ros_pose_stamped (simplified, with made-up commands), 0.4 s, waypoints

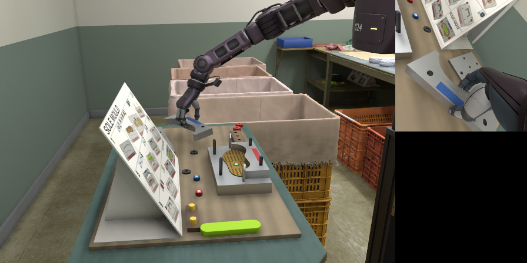R 476 -427 83, -13 -7 -99, 87 46 -15, 33, tips 13 17 104, 19 61 105, 4 63 105, -9 35 47, -18 35 43. Base. Camera 607 784 483, -12 -93 -34, -99 13 -2
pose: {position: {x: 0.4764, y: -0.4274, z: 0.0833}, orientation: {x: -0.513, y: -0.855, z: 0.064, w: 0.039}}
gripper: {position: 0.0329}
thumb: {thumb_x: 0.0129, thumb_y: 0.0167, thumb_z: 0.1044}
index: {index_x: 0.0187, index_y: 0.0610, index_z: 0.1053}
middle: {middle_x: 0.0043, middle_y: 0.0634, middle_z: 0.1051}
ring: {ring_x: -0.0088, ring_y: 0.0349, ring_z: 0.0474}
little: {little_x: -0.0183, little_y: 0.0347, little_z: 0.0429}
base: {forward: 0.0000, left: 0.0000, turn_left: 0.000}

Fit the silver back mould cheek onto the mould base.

pose: {position: {x: 0.4715, y: -0.4074, z: 0.1043}, orientation: {x: -0.370, y: -0.928, z: 0.036, w: 0.014}}
gripper: {position: 0.0184}
thumb: {thumb_x: 0.0167, thumb_y: 0.0539, thumb_z: 0.0888}
index: {index_x: 0.0173, index_y: 0.0402, index_z: 0.0988}
middle: {middle_x: 0.0043, middle_y: 0.0442, middle_z: 0.0978}
ring: {ring_x: -0.0090, ring_y: 0.0350, ring_z: 0.0474}
little: {little_x: -0.0177, little_y: 0.0340, little_z: 0.0435}
